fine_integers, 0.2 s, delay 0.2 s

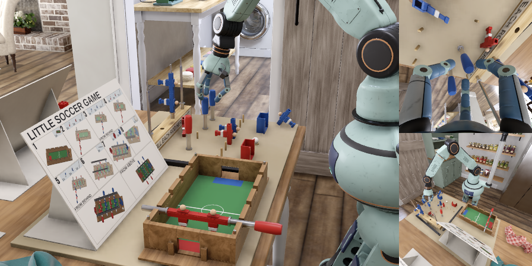R 519 -285 137, 26 -1 -97, 96 -4 26, 46, tips 0 -31 147, 27 16 147, -27 15 147. Base. Camera 125 1243 661, 25 -89 -39, -96 -26 -2
51851,-28524,13741,21244,20342,2762,4580,0,-3079,14697,2685,1557,14662,-2677,1537,14682,0,0,0

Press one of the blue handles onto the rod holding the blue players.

52001,-28536,13123,21253,20367,2672,4586,0,-3088,14695,2651,1556,14656,-2642,1535,14676,-2,7,0
